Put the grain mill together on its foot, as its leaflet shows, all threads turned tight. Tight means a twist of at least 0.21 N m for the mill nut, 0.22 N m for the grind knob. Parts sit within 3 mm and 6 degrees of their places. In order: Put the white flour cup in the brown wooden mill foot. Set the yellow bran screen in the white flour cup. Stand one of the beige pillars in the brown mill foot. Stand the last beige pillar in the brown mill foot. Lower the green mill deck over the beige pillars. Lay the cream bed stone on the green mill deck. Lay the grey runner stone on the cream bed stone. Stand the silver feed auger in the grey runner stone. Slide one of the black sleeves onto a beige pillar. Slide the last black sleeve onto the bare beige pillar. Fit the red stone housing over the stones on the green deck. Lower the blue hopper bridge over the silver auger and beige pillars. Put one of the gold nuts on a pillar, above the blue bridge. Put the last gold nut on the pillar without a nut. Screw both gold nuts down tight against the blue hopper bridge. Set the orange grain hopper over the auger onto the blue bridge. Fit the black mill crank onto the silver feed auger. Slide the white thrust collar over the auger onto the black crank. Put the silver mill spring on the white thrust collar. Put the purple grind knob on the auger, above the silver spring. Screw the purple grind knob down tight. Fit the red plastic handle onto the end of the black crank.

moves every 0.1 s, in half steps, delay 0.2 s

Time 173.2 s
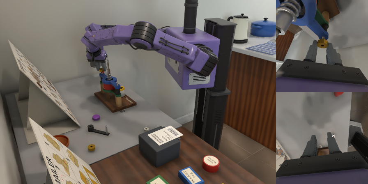C526 R433620596500600500584499554032e491579655 L448611559511587549402500522029e506547480

L504504498
L504504500
L503504503
hold
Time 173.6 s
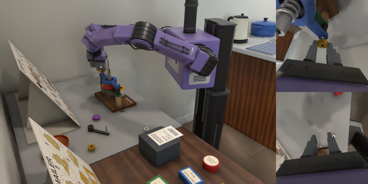C526 R433620596500600500584500554032e491579655 L448611559510586549402499522029e506547479

L500504504
L497504503
L496504502
L497504499
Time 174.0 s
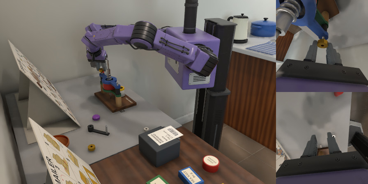C526 R433620596500600500584499554032e491579655 L448611559510587549402499522029e506547479

L499504498
hold
L502504499
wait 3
L502506499497500499500
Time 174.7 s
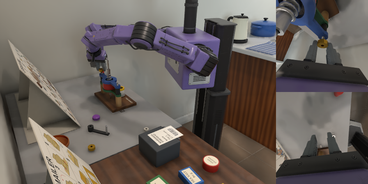C526 R433620596500600500584499554032e491579655 L448611559510586549402499522029e506547479

L502508499
L502512499
L502516499
L500500500500500500500
L500500500499500498500
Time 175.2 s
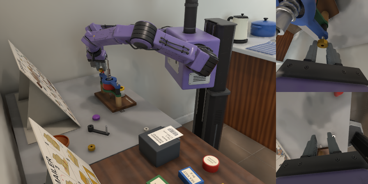C526 R434620596500600500584500554032e491579655 L448611559510587549402499521029e506547479

hold
hold
L502498499
hold
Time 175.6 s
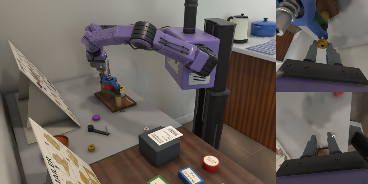C526 R433620596500600500584499554032e491579655 L448611559511587549402500521029e506547480

hold
L498500496
L498502496
L499504494
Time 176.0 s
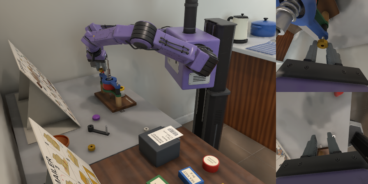C526 R433620596500600500584499554032e491579655 L448611559511587549402500521029e506547480

L504502494
L506502498
L507502501
L507502506
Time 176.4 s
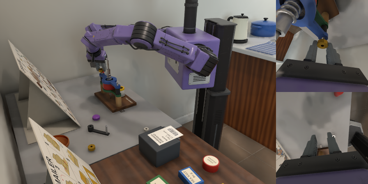C526 R433620596500600500584500554032e491579655 L448611558511587549402500521029e506547479

L503502507
L499502507
L493502505
L494504501
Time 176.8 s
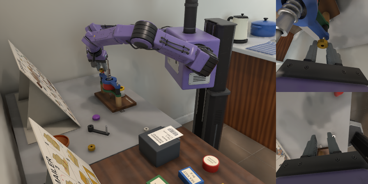C526 R433620596500600500584499554032e491579655 L449611559511587549402500521029e506547479

L494504496
L498502494
L502498495
L503498497498500501500
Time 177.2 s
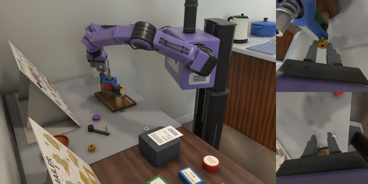C526 R433620596500600500584499554032e491579655 L448612559511587549402500522029e506547480

hold
hold
hold
L501500497
L501504497
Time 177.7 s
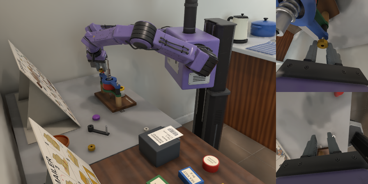C526 R433620596500600500584499554032e491579655 L448612559511587548402500521029e506547480

L501508497
L501510497500500500500
L501512497
L500512496
L500510496
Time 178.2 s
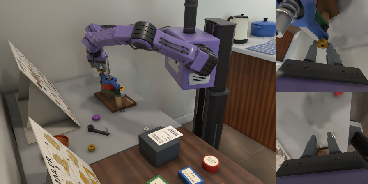C526 R433620596500600500584500554032e491579655 L448613559511587549402500522029e506547480

L499500498500500500500
L501500497
hold
hold
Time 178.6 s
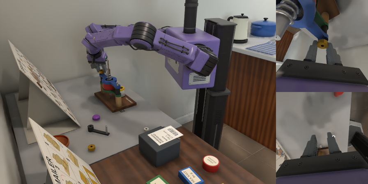C526 R433620596500600500584500554032e491579655 L448613559510587549402500521029e505548479

hold
hold
L500500496499500498513
hold
L501496497
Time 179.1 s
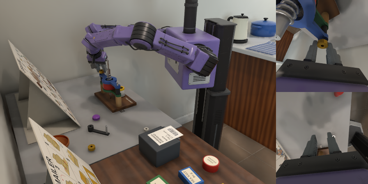C526 R433620596500600500584499554032e491579655 L448613559510587549402500521029e506548479

L502476499
L499452498
L495424485498502501500
L489412465496502502500
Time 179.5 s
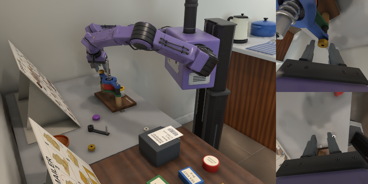C526 R433620596500600500584499554032e491579655 L448612559511587549402501521042e506548479

L478430429492504501500
L466460397488506503500
L458488372486506502500
L457500364486506502500
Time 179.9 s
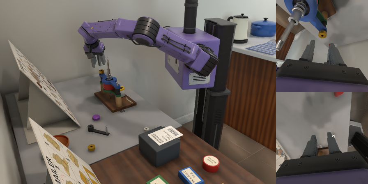C526 R433620596500600500584500554032e491579655 L446599552511588546403500523042e508543478

L458502361486506502500
L462502362486508504503
L468502359485508505500
L474504359485508505500
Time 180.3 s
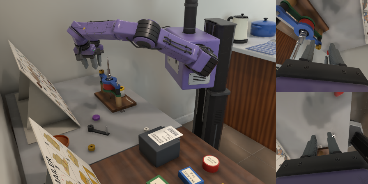C526 R433620596500600500584499554032e491579655 L439598530511591539403501526042e509544473

L484502357485506505500
L490502356485506505500e513510455
L498500355485506505500e518506451
L503502355485506505500e518508451
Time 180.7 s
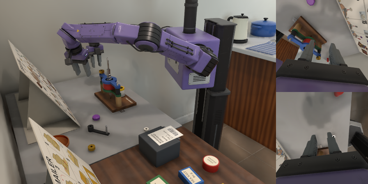C526 R433620596500600500584499554032e491579655 L435599507510594531405500530045e510546467

L505506356485506505500
L509512359485506505500
L515524363485508505500
L524540368485508505500
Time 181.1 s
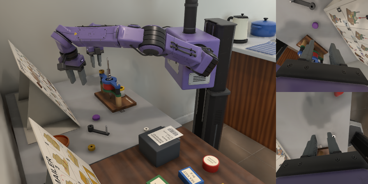C526 R433620596500600500584499554032e491579655 L435599483508597523406500533045e513547459

L532562377485508505500
L538578390485508505500
L543592403485506506500e547522432
L544598411485506506500e549528433
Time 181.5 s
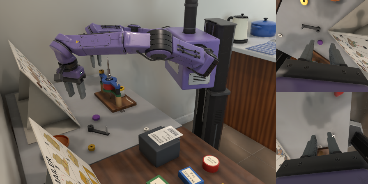C526 R433620596500600500584499554032e491579655 L439606461506599514407501538045e518549450

L547602417485506506500
L546602419485506506500
L544596425487506506500
L539584433489506505500
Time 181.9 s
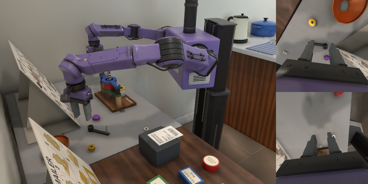C526 R433620596500600500584499554032e491579655 L446622446503600506409501541045e526553439

L528572453493504503500
L517558473494502502500
L508538488
hold
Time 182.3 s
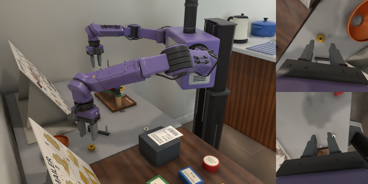C526 R433620596500600500584499554032e491579655 L452636436501600500410501543045e532557433

hold
L500500500
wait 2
L499522503501500502500
L501542506
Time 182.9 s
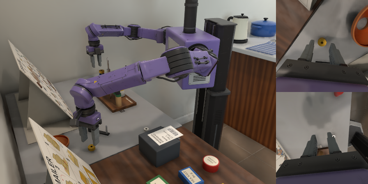C526 R433620596500600500584499554032e491579655 L452640435501600499410501544045e532559432

L502554506503500501500
L501550502e494528496
L500532500e498520496
hold
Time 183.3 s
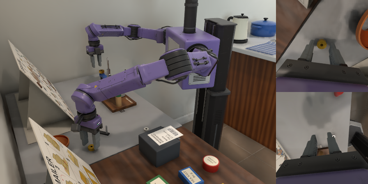C526 R433620596500600500584499554032e491579655 L452646435500600500410500544045e531561432

hold
L500500500500500500460
L500500500500500500460
L500500500500500500466
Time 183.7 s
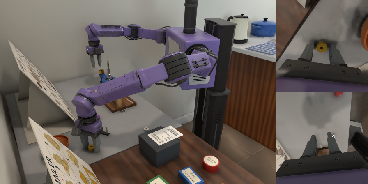C526 R433620596500600500584499554032e491579655 L452649435500600500410500544045e531563431

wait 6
L500498500
hold
hold
L501476502
L505450507
L515424524
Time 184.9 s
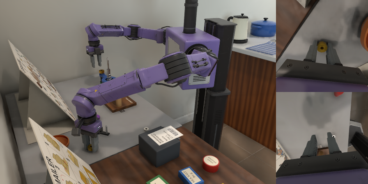C526 R433620596500600500584499554032e491579655 L452649435500600500410500544029e531563431

L528412545500502500500
L541408565
L547406578
L551406583
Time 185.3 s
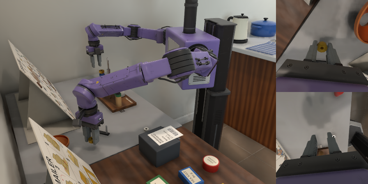C526 R433620596500600500584499554032e491579655 L454639438499600500410499544029e534558431

L552406584e541458500
L552406584e538460503
L552408586
L552412591499502498500
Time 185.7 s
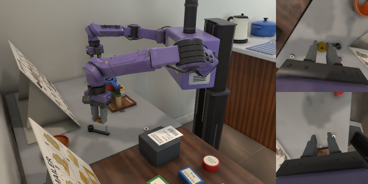C526 R433620596501600500584499554032e491579655 L462624451499600500410499544029e542550430

L551420598
L550434607
L547448615502502499500
L546464622e493458534
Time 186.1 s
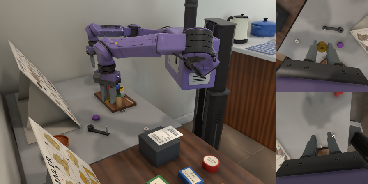C526 R433620596500600500584499554032e491579655 L471609466499600500411499545029e547543432

L541478626e483460540
L538492629e470460548
L531502633e462458558
L516514633502502499500e449464568
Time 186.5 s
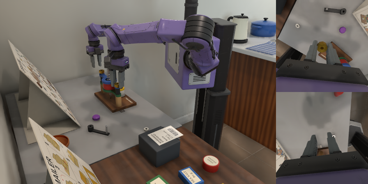C526 R433620596500600500584499554032e491579655 L478602485499600500411499546029e547535437

L501524628e435472576
L484536614502502499500
L474538596
L472536575
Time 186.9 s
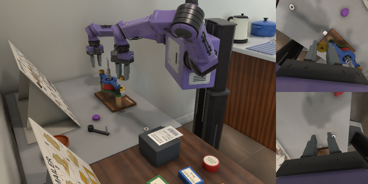C526 R433620596500600500584499554032e491579655 L482604506499600499411500546029e540529448

L476528556
L486518534
hold
L498502505
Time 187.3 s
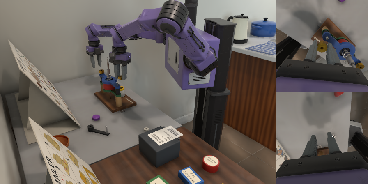C526 R433620596500600500584499554032e491579655 L478609520500600499411500546029e529528459

hold
hold
hold
L491502489
L483506477
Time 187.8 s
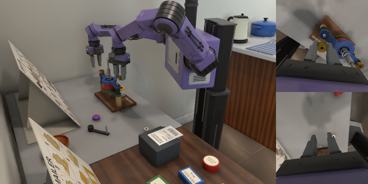C526 R433620596500600500584499554032e491579655 L477611522500600500411500546029e528528460

L480508469499500498500
L482508473
L488504481
hold
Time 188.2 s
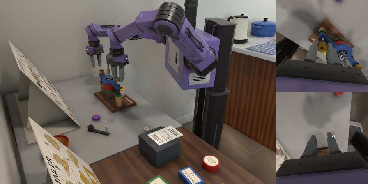C526 R433620596500600500584499554032e491579655 L474611518500600500411500546029e528529459

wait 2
L502500499
L502504499
L502508499501500502500
L502512499
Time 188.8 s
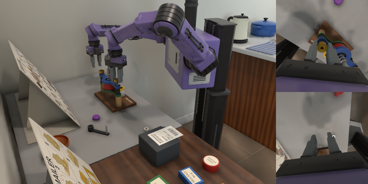C526 R433620596500600500584499554032e491579655 L473612517500600500411500546029e527530458

L502512499
L501512502
L500512500
L500514500
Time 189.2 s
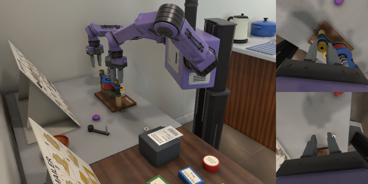C526 R433620596500600500584499554032e491579655 L473613517500600500411500546029e527530458

L500512500
L502510499
L502500499
hold
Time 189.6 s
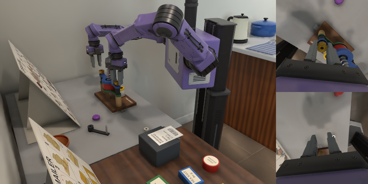C526 R433620596500600500584500554032e491579655 L473615517499600500411500546029e527531458

hold
hold
hold
hold
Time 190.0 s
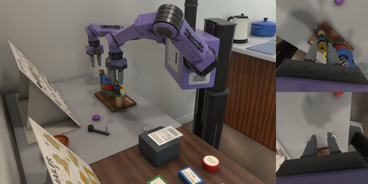C526 R433620596500600500584499554032e491579655 L473615517499600500411499546029e527531458

R509488475500504500503
R519478448500508500505
R531464419501512502500
R535460404501516502503e475468456
R538456396500516500500e470470445
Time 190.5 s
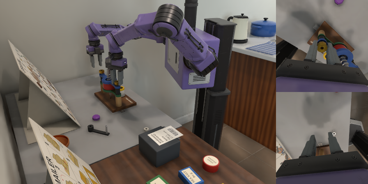C526 R435618592500600500586500551037e490577654 L473615517499600500411499546029e527531458

R539456394500518500504
R539454394498516501500
R539456398498516501500
R536458406498514501500
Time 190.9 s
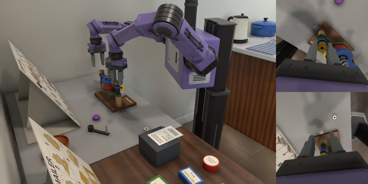C526 R441611575500600501590500543044e486572645 L473615517499600500411499546029e527530458

R531466419499514498500e485470441
R521488443
R514510466500506500500
R506516484
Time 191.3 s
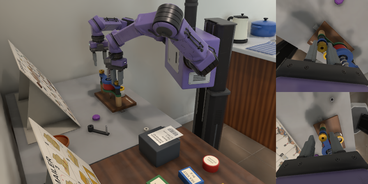C526 R446604560500600500594500535044e482565635 L473615517499600500411499546029e527530458

hold
hold
hold
R500500500
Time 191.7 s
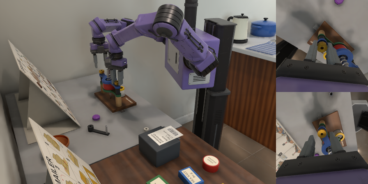C526 R448606557500600500594500533044e481565632 L473615517499600500411499546029e527531458

hold
R500512500
R501530502499500498500
R501544502
R502546504
R501536502
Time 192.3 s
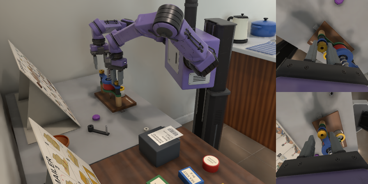C526 R447609557500600500594500534044e481566632 L473615517499600500411499546029e527531458

hold
hold
hold
R502500499500500500460
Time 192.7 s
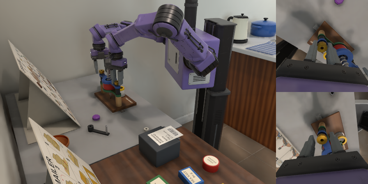C526 R447615557501600500594500534044e481569633 L473615517499600500411499546029e527531458

R502500499500500500460
R502500499500500500470
R502500499
hold
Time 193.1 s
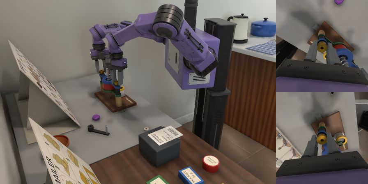C526 R447615557500600500594500533029e481570633 L473615517499600500411499546029e527531458

hold
R502500499500538500500e501496502 L502500499500544500500
R502500499500578500500 L502500499500588500500
R502500499500610500500e505472502 L502500499500624500500
R502500499500620500500 L502500499498634501500
R500500500500620500500 L502500499498636501500e479556466
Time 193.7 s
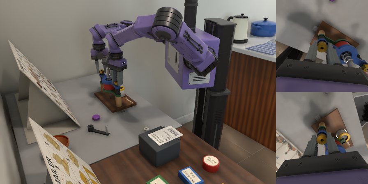C526 R447615557500600500600500509029e481569633 L473615517499600500428499569029e526533456

R500500500500620500500e507464497 L502500499498638501500
R500500500502622499500 L502500499498638501500
R500500500502622499500 L502500499500638500500
R500500500500622500500e510460493 L502500499500638500500
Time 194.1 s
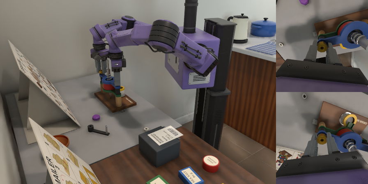C526 R448615557500600499583500444029e483562633 L473615517499600500497500600029e522541451

R500500500500622500500 L501500497500638500500
R500500500500622500500e510466493 L501500497498638501500e485554485
R500500500500614500500 L501500497498630501500
R498500501500582500500 L501500497498594501500
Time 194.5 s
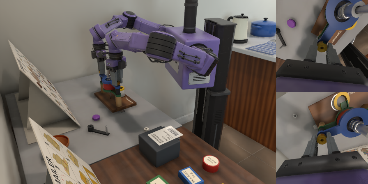C526 R448615557500600500527500404029e484556632 L473615517500600500569500573029e520549447

R498500501500544500500
hold
hold
hold
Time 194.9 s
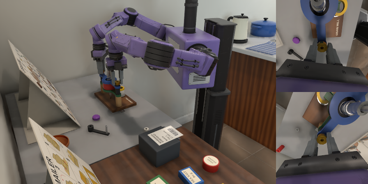C526 R448615557500600499483500402028e486551631 L473615517500600500595500531029e518556445

R500500500500500500500 L500500500500500500500
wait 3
R500500500500500500514 L500500500500500500514
hold
hold
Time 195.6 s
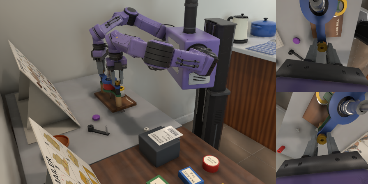C526 R448615557501600499482500402028e486550631 L473615517500600500595500530029e518556445

hold
R500498500500496500500 L500500500500498500500
R500500500501460502500 L500500500500474500500
R500500500501414502500e491528508 L500500500500444500500
R502500499500374500500 L500500500500418500500
